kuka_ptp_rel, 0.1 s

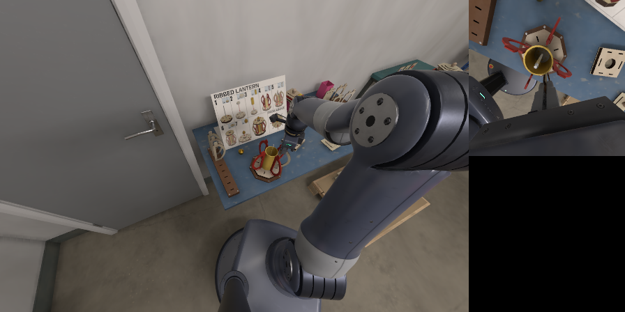R joints -16 26 95 0 59 -73, 448 114 175, 0 0 -100, 100 -1 0, 4. Torso joints 503. Base. Camera 7 179 717, 52 19 -83, 35 -94 0

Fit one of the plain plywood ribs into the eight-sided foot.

PTP_REL {A1 0.12, A2 0.26, A3 0.17, A4 0.00, A5 -0.43, A6 -0.12}
GRIP(0.0)
